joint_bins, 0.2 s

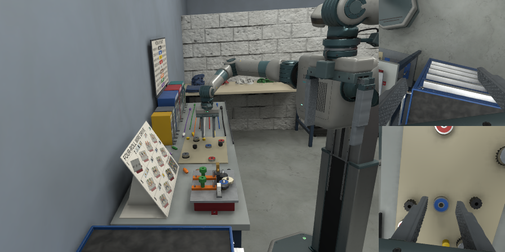R joints 91 78 -108 119 -98 75 -25, 455 -453 96, 0 1 -100, 93 -37 0, 51. L joints -17 128 22 96 126 -87 18, 509 490 449, 0 0 -100, 0 100 0, 128. Torso joints 818. Base. Camera 994 969 684, -27 -91 -33, -95 30 -5

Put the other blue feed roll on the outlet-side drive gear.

125 132 128 124 127 124 120 102 128 128 128 128 128 128 128 255 128 128 128 128
